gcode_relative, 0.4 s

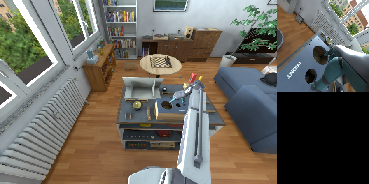R 649 -156 181, 13 -2 -99, 1 100 -2, 65, tips 15 -10 122, 16 103 119, 7 37 87, -8 31 78, -18 32 70. Base. Camera 37 173 879, 73 2 -69, 2 -100 0

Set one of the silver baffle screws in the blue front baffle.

G91 G1 X-0.5 Y0.0 Z0.7 A0.0 B0.0 C0.0 S64.6
M100 (base) -54.4 -22.4 0.0
